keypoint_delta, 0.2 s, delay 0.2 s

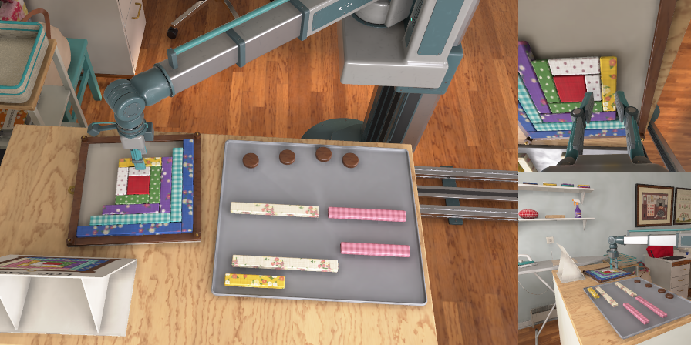R -271 1167 784, 0 100 0, -5 0 100, 37. Camera 1220, 2 84 54, 100 -3 0

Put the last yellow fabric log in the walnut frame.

R578488418499501499501501499
